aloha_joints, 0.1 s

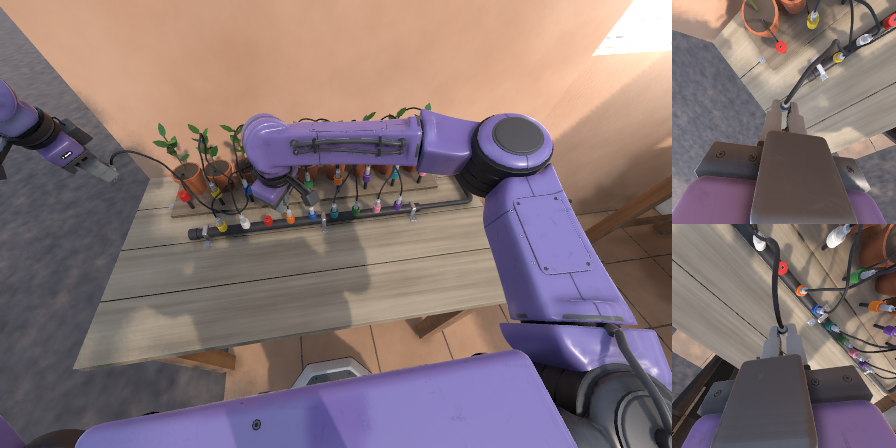R joints 105 11 82 89 -60 -92 49, 505 65 217, 23 10 -97, 82 -56 14, 12. L joints 127 63 60 82 -49 -95 -3, 589 428 291, 29 -3 -96, -71 -68 -19, 12. Torso joints 773. Base. Camera 121 -11 658, 57 -9 -82, -15 -99 0
[2.215, 1.105, 1.049, 1.428, -0.853, -1.658, -0.059, 0.13, 1.825, 0.194, 1.436, 1.556, -1.047, -1.606, 0.860, 0.13, 0.773, 0.000, 0.000, 0.000]

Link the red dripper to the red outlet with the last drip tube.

[2.101, 1.063, 1.113, 1.306, -0.843, -1.441, -0.098, 0.00, 1.753, 0.212, 1.460, 1.539, -1.270, -1.397, 0.885, 0.00, 0.773, 0.000, 0.000, 0.000]
